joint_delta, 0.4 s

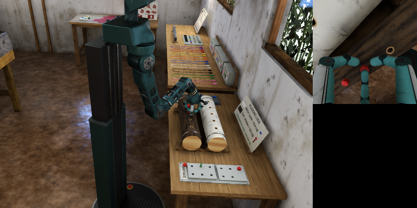R joints -63 12 107 -16 -82 -156, 291 359 137, -1 2 -100, -80 -60 -1, 28, tips 0 -23 137, 20 12 136, -18 10 134. Torso joints 764. Base. Camera 533 -1090 1063, -27 81 -51, 94 35 5

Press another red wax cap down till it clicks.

R549509534490452489509t500500500i500501500m489506511 B500500500
